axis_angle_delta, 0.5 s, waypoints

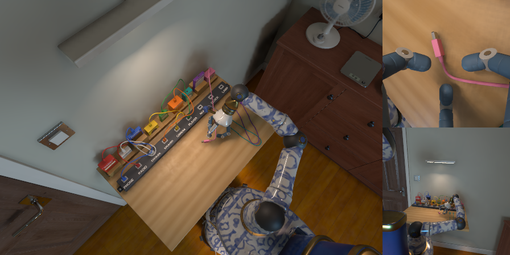R 461 -128 35, 0 58 -82, 0 -82 -58, 40, tips 0 -28 133, 24 14 133, -24 14 133. Base. Camera 271 229 1052, 26 -29 -92, -73 -68 0

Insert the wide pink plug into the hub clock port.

position: -0.7 0.5 0.4; rotation: 0.00 0.01 -1.00 13.7; thumb: 0.0 0.0 0.0; index: 0.0 0.1 0.0; middle: -0.1 0.0 -0.1
base: 0.0 0.0 0.0
